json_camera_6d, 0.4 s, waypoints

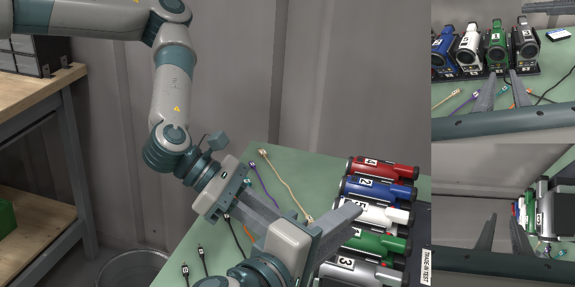R 187 110 659, 71 -29 64, -10 86 51, 28. L 125 159 794, 81 59 0, -34 46 -82, 28. Camera 610, -1 -86 -51
{"right": {"position": [0.187, 0.110, 0.659], "rotation": [0.693, 0.428, -0.581, -0.102, 0.855, 0.508], "gripper": 0.028}, "left": {"position": [0.125, 0.159, 0.794], "rotation": [0.483, -0.662, -0.573, -0.340, 0.461, -0.820], "gripper": 0.028}}

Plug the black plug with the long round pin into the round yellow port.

{"right": {"position": [0.187, 0.110, 0.659], "rotation": [0.692, 0.429, -0.581, -0.103, 0.855, 0.509], "gripper": 0.028}, "left": {"position": [0.074, 0.134, 0.799], "rotation": [0.622, -0.764, -0.173, 0.139, 0.325, -0.936], "gripper": 0.028}}
